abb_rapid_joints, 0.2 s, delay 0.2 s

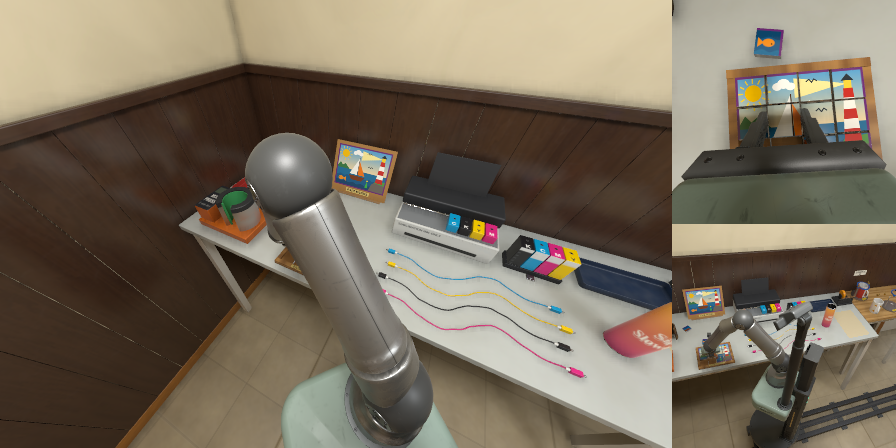R joints -27 29 -14 122 -54 24 111, 528 26 42, 34 -36 -87, -73 -69 0, 47. Torso joints 525. Base. Head -21 45. Camera 8 121 679, 66 -25 -71, -36 -93 0
MoveAbsJ [-26.7,29.5,-14.3,121.8,-53.7,24.0,110.6], vmax, fine, tool0;
g_MoveTo 47.1;
Set_torso [524.7];
Set_base [0.0,0.0,0.0];
Set_head [-21.0,45.2];

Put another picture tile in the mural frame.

MoveAbsJ [-27.2,30.2,-14.9,121.9,-54.3,23.2,111.6], vmax, fine, tool0;
g_MoveTo 38.0;
Set_base [-0.1,-0.1,0.0];
